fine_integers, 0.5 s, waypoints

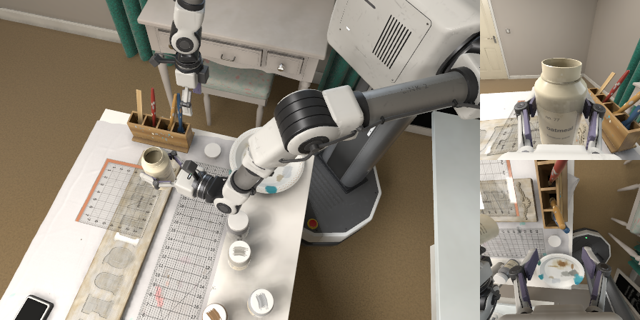R 509 -213 190, 7 8 -99, -71 -70 -11, 76. L 687 -93 181, 57 -82 0, -82 -57 0, 66. Camera 717 348 961, -26 -38 -89, -86 52 3
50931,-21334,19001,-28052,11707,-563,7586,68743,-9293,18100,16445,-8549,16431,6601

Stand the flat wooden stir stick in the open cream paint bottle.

56192,-30111,23457,-27104,11120,-1651,7587,68706,-9354,18199,16453,-8550,16432,5616
